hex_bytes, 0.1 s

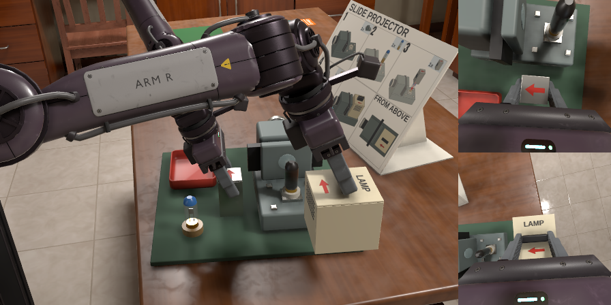R 146 418 627, 41 91 2, 6 0 -100, 49. L -21 563 827, 38 92 2, 5 0 -100, 46. Base. Camera 639, -2 51 86, 100 4 0

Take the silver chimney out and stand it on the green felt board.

800800800800800800A4E8008008008008008006E1800800800
